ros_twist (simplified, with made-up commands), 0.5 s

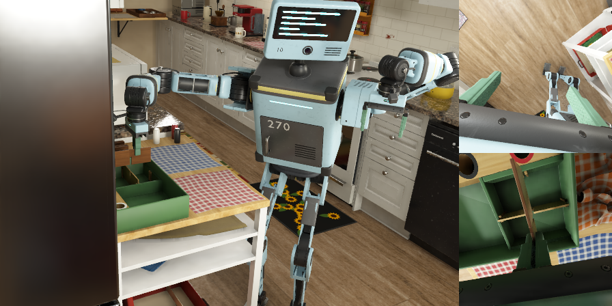R 527 -464 140, 0 0 -100, -61 -79 0, 3. L 350 357 325, 0 0 -100, 0 -100 0, 110. Base. Camera 1952 424 848, -86 -32 -39, -37 93 6

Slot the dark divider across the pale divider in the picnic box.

right_twist: {linear: {x: 0.003, y: 0.000, z: -0.043}, angular: {x: 0.00, y: 0.00, z: 0.00}}
right_gripper: {position: 0.000}
left_twist: {linear: {x: 0.000, y: 0.000, z: 0.000}, angular: {x: 0.00, y: 0.00, z: 0.00}}
left_gripper: {position: 0.110}
cmd_vel: {linear: {x: 0.000, y: 0.000}, angular: {z: 0.000}}
